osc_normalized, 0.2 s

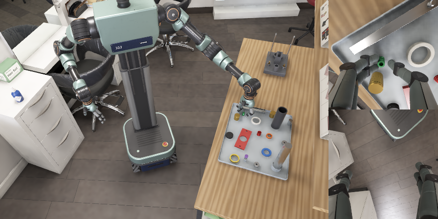R 159 -338 816, 0 0 -100, 64 77 0, 126, tips 0 -75 146, 12 74 147, -12 74 147. L 454 581 869, 0 0 -100, 91 42 0, 18, tips 0 18 146, 12 -17 147, -12 -17 147. Base. Camera 1321 -71 2129, -63 11 -77, 25 97 -6

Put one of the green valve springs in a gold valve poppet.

[0.000, 0.000, 0.000, 0.000, 0.000, 0.000, -1.00, 0.000, 0.000, 0.000, 0.000, 0.000, 0.000, 0.000, 0.000, 0.000, 0.001, -0.001, -0.003, 0.000, 0.000, 0.000, 0.87, 0.000, -0.033, 0.000, 0.000, 0.029, 0.000, 0.000, 0.035, -0.003, 0.000, 0.000, 0.000]
